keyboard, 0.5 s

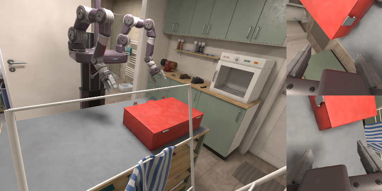R -165 370 951, 57 76 -30, 42 -59 -69, 94. L 205 355 1257, 59 75 -31, -67 66 34, 94. Base. Camera 1462, 5 38 92, 99 -13 0

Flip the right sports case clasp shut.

esc
